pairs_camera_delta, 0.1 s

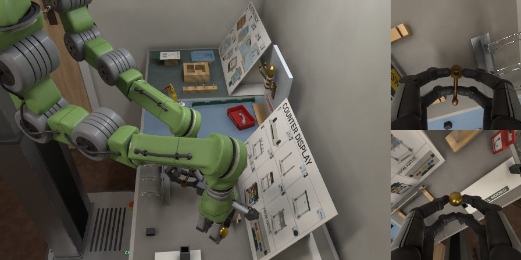R 51 232 770, 0 72 69, -53 59 -62, 21, tips 18 -18 146, 18 19 146, -18 6 142, -18 -6 142. L -29 165 1041, -1 74 67, -95 -22 23, 16, tips 18 17 130, 18 -16 130, -18 -10 129, -18 9 129. Base. Camera 887, 0 -73 -69

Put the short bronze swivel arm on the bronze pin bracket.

R: position x=+0 y=-1 z=+0 grip=-15 thumb thumb_x=+0 thumb_y=+18 thumb_z=-7 index index_x=+0 index_y=-24 index_z=-11 middle middle_x=+0 middle_y=-9 middle_z=-5 ring ring_x=+0 ring_y=+9 ring_z=-5 | L: position x=+0 y=-48 z=-40 rotation rx=+0.3 ry=+1.6 rz=+1.6 grip=-15 thumb thumb_x=+0 thumb_y=-8 thumb_z=-4 index index_x=+0 index_y=+13 index_z=-7 middle middle_x=+0 middle_y=+9 middle_z=-6 ring ring_x=+0 ring_y=-10 ring_z=-6 | base forward=+0 left=+0 turn_left=+0.0
